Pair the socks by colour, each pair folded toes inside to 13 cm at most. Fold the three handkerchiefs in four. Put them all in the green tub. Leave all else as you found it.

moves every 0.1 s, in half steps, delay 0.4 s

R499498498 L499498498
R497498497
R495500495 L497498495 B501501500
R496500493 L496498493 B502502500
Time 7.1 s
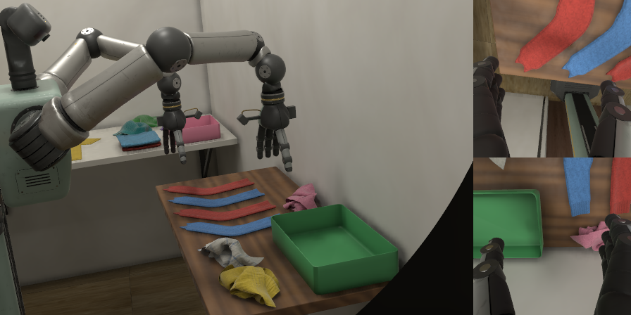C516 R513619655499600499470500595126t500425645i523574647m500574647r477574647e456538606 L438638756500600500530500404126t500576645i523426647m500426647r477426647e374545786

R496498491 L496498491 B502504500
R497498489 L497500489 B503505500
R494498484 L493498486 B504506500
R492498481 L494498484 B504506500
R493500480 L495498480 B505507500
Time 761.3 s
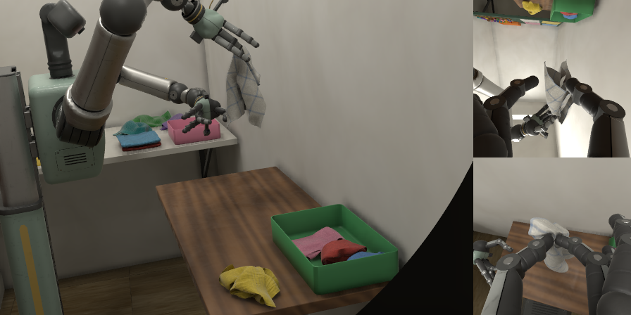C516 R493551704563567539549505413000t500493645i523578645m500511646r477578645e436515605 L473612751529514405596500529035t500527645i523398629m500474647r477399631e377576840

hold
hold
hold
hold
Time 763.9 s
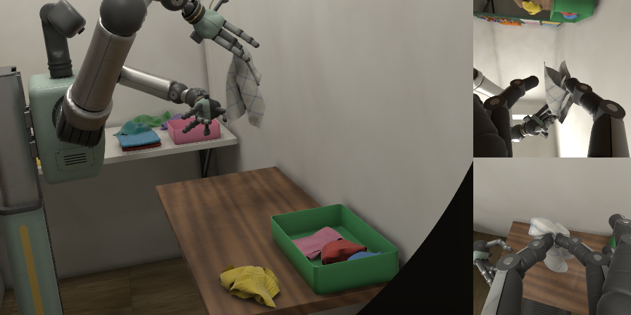C516 R493551704563567539549505413000t500493645i523578645m500511646r477578645e436515605 L473612751529514405596500529035t500527645i523398629m500474647r477399631e377576840

L505496464473498491500
L504498460471500491500e540544488
L505498458468498488500e545550485
L506496454466498487500
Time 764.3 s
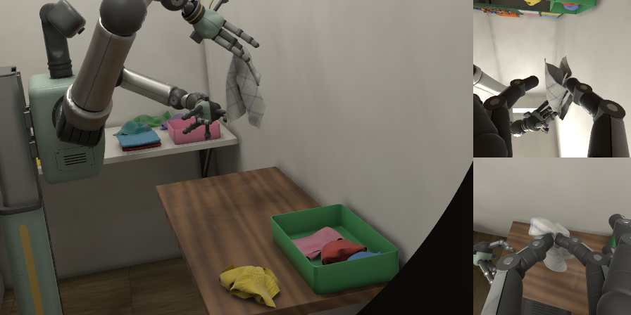C516 R493551704563567539549505413000t500493645i523578645m500511646r477578645e436515605 L473611746530503405595499530035t500527645i523398629m500474647r477399631e380582840

L506496452466498487500
L504496452466498487500
L504498453466498489500
L506498454466498489500
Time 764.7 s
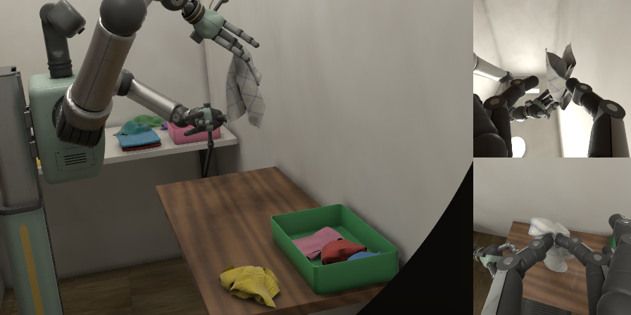C516 R493551704563567539549505413000t500493645i523578645m500511646r477578645e436515605 L475611738531480407595499532035t500527645i523398629m500474647r477399631e389592836

L505496456468496490500
L505496458470496490500
L504496462471498491500
L503498464475498492500
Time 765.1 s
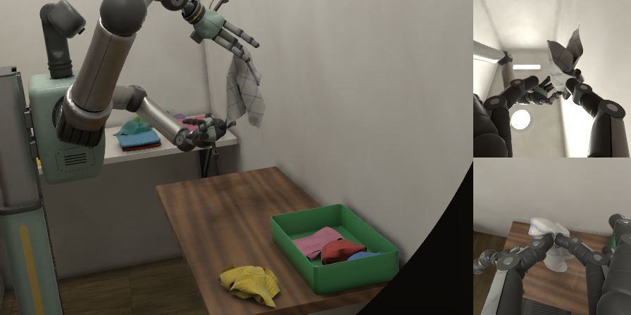C516 R493551704563567539549505413000t500493645i523578645m500511646r477578645e436515605 L476609728529455415595499533035t500527645i523398629m500474647r477399631e399608827

L504498470479498493500e527546445
L502496478485500494500e522534456
L500498485491500496500
hold
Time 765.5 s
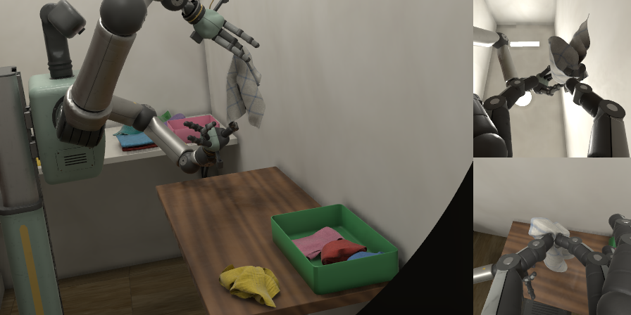C516 R493551704563567539549505413000t500493645i523578645m500511646r477578645e436515605 L478608720526436428594500534035t500527645i523398629m500474647r477399631e405623815

hold
L499508496
hold
hold
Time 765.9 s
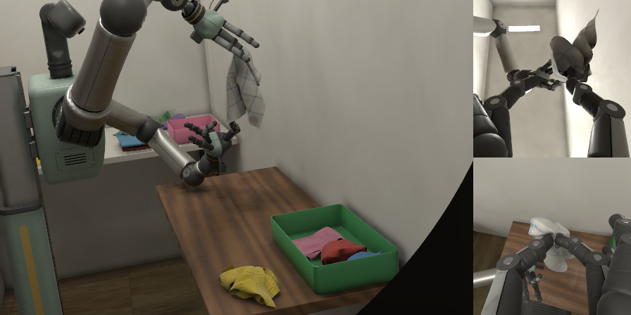C516 R492551704563567539549505413000t500493645i523578645m500511646r477578645e436515605 L478607716524428435593499536035t500527645i523398629m500474647r477399631e408628809

hold
hold
hold
hold
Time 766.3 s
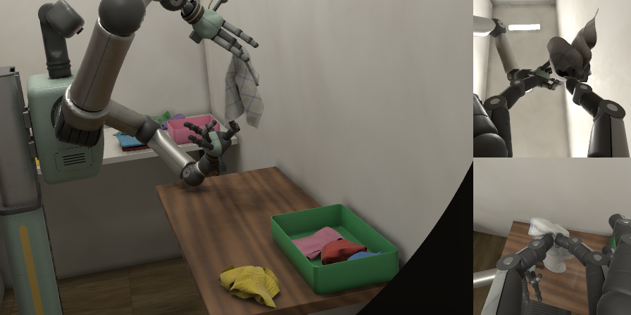C516 R492551704563567539549505413000t500493645i523578645m500511646r477578645e436515605 L478607716524428435594499535035t500527645i523398629m500474647r477399631e408628809

hold
hold
hold
hold
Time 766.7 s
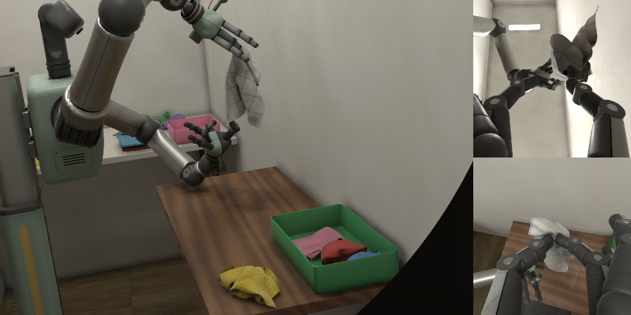C516 R492551704563567539549505413000t500493645i523578645m500511646r477578645e436515605 L478607716524428435594499535035t500527645i523398629m500474647r477399631e408628809

hold
hold
hold
hold
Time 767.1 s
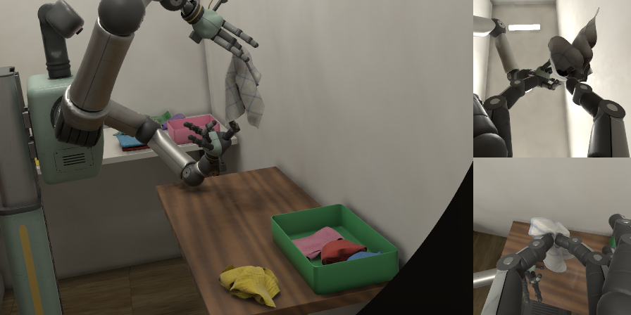C516 R492551704563567539549505413000t500493645i523578645m500511646r477578645e436515605 L478607716524428435594499535035t500527645i523398629m500474647r477399631e408628809

R502486499 L500490494501500502500
R502472499 L500472494
R497464497 L498454499504500501500
R490462497 L492454498
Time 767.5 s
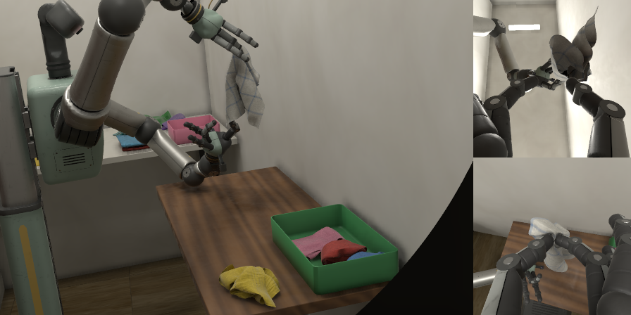C516 R492551704563567539549505413000t500493645i523578645m500511646r477578645e436515605 L478607716524428435594499535035t500527645i523398629m500474647r477399631e408628809

R490466499 L492460498502500501500
R496472501 L495468497502500501500t500499500m500501500
R499480502 L499476496
R500486500 L502482492502500501500
